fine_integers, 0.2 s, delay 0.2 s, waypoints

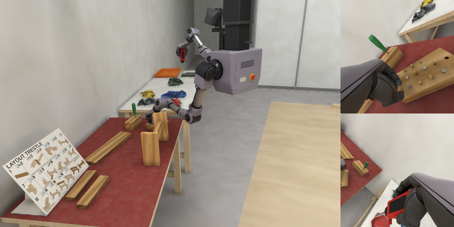R 718 -116 549, 14 -5 -99, 68 74 6, 32, tips -6 20 121, 22 63 123, 5 71 125, -14 78 122, -32 66 110. L 584 319 64, 4 7 -100, -96 -27 -6, 15, tips 15 -32 125, 22 -62 125, 5 -62 125, -11 -40 66, -27 -38 60. Base. Camera -1022 1202 801, 78 -52 -34, -57 -82 -6
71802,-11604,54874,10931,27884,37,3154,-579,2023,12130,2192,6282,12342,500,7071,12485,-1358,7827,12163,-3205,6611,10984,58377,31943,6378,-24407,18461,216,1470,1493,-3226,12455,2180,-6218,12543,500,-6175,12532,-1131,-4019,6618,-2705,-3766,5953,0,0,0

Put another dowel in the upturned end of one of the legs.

71856,-11532,54975,10772,27881,27,1745,1190,6634,10516,1994,4008,11258,500,5366,11862,-1058,7028,12063,-2910,6634,10993,58377,31943,5378,-24394,18257,138,1448,1499,-3211,12458,2161,-6205,12550,500,-6147,12538,-1115,-4027,6588,-2669,-3750,5943,-5,12,3
